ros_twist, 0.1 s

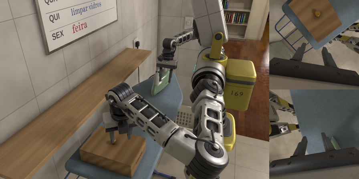R 286 -201 1050, 1 26 -96, 100 -5 0, 44. L 315 394 1109, 13 -18 -98, -81 -59 0, 50. Base. Camera 57 941 1653, 30 -81 -50, -94 -33 -2

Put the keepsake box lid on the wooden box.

right_twist: {linear: {x: 0.000, y: 0.000, z: 0.000}, angular: {x: 0.00, y: 0.00, z: 0.00}}
right_gripper: {position: 0.044}
left_twist: {linear: {x: -0.019, y: 0.031, z: 0.019}, angular: {x: -0.02, y: 0.01, z: 0.02}}
left_gripper: {position: 0.050}
cmd_vel: {linear: {x: 0.000, y: 0.000}, angular: {z: 0.00}}
